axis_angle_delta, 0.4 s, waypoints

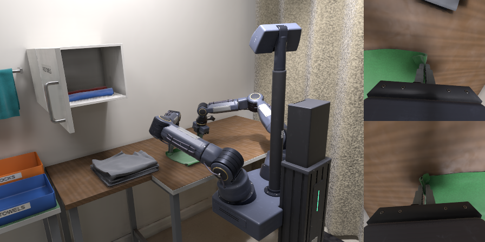R 625 -114 29, 23 -1 -97, -97 0 -23, 7. L 623 110 30, 23 0 -97, 97 1 23, 4. Base. Camera -684 951 665, 78 -56 -28, -59 -80 -6

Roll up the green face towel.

right position: -0.8 -0.1 0.6; rotation: 0.03 -1.00 0.02 13.0; gripper: 0.7
left position: -0.8 0.0 0.6; rotation: 0.01 -1.00 0.00 13.2; gripper: 0.6
base: 0.0 0.0 0.0
